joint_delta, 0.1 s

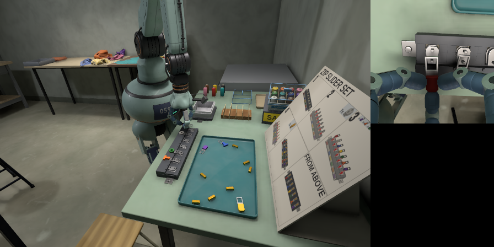R joints 7 25 143 7 6 64, 276 -38 42, 0 0 -100, 21 -98 0, 15, tips 0 -16 132, 14 8 132, -12 7 132. Torso joints 288. Base. Camera 878 -403 433, -75 46 -48, 56 82 -8

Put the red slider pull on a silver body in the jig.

R502514503533482490486t500503499i498496498m501499499 B500500500
